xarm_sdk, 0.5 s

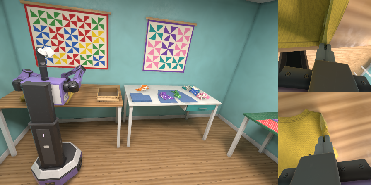R 594 -56 114, 40 -20 -89, -5 -98 20, 3. L 289 -68 49, -3 -38 -92, 5 -92 38, 4. Base. Camera -1315 -672 881, 90 -18 -39, -15 -98 9
right.set_servo_cartesian([594.3, -56.4, 114.5, 167.6, -23.6, 2.4])
right.set_gripper_position(31)
left.set_servo_cartesian([289.3, -67.5, 49.5, 157.6, 2.5, 2.3])
left.set_gripper_position(33)
base.move(0.0, 0.0, 0.0)

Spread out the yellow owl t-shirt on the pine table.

right.set_servo_cartesian([591.9, -6.1, 106.4, 163.6, -25.3, 2.4])
right.set_gripper_position(51)
left.set_servo_cartesian([287.7, -49.9, 47.8, 150.5, 3.0, 2.5])
left.set_gripper_position(0)
